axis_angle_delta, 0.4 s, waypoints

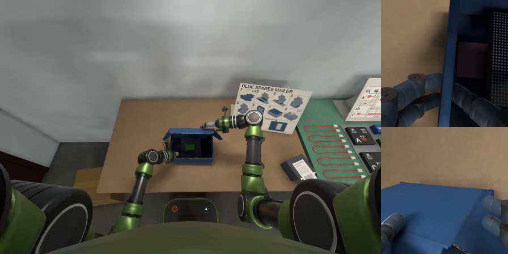R 514 -111 1043, 29 47 -83, 17 -88 -44, 83, tips 0 -52 146, 12 48 146, -12 48 147. L 426 120 886, 44 0 -90, 0 -100 0, 4, tips 0 12 144, 12 -9 145, -12 -9 145. Base. Head 0 60. Camera 98 -1 1771, 50 0 -87, 0 -100 0

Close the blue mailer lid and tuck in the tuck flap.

right position: 2.5 -1.3 2.5; rotation: -0.24 -0.14 0.96 0.1; gripper: 8.1; thumb: 0.0 0.2 0.0; index: 0.0 0.0 0.0; middle: 0.0 0.0 0.0
left position: 0.0 0.1 -0.4; rotation: 0.02 0.85 0.53 0.3; gripper: 0.0; thumb: 0.0 -2.0 -1.0; index: 0.0 1.7 -0.8; middle: 0.0 1.6 -0.7
